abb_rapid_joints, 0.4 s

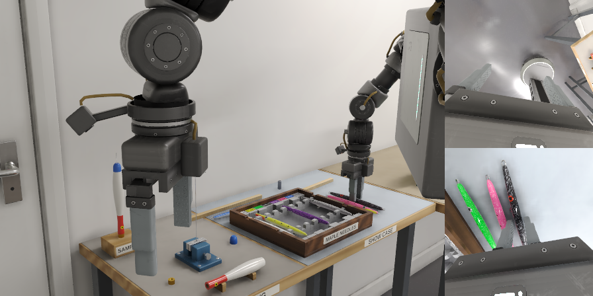R joints 69 98 -122 103 -37 -7 -54, 176 -636 25, 0 0 -100, -58 -81 0, 23. L joints -31 136 22 120 -54 24 149, 436 410 337, 0 0 -100, 0 -100 0, 110. Torso joints 799. Camera 266 880 571, 21 -94 -26, -98 -22 0
T_ROB_R: MoveAbsJ [69.0,98.4,-122.3,102.8,-37.5,-7.2,-54.4], vmax, fine, tool0;
T_ROB_R: g_MoveTo 23.5;
T_ROB_L: MoveAbsJ [-31.3,136.3,21.8,119.7,-54.2,24.0,149.2], vmax, fine, tool0;
T_ROB_L: g_MoveTo 110.0;
Set_torso [799.1];

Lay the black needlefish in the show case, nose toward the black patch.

T_ROB_R: MoveAbsJ [68.0,96.6,-124.1,101.4,-34.5,-6.9,-54.0], vmax, fine, tool0;
T_ROB_R: g_MoveTo 0.5;
